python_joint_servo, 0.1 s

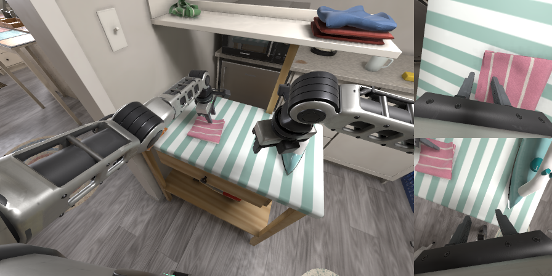R joints 74 39 -77 125 64 -96 64, 401 -114 1020, 30 1 -95, 28 -96 8, 55. L joints 65 -5 -32 25 34 -71 94, 649 72 894, 23 -19 -95, -95 18 -27, 37. Torso joints 484. Base. Head 9 49. Camera 117 12 1354, 65 10 -75, 15 -99 0
right.servo_j([1.294, 0.686, -1.345, 2.175, 1.113, -1.680, 1.116])
right.gripper.move(0.055)
left.servo_j([1.128, -0.080, -0.554, 0.436, 0.589, -1.235, 1.635])
left.gripper.move(0.037)
torso.move(0.484)
base.move(0.000, 0.000, 0.000)
head.move(0.151, 0.849)

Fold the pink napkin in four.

left.servo_j([1.115, -0.079, -0.551, 0.437, 0.577, -1.142, 1.622])
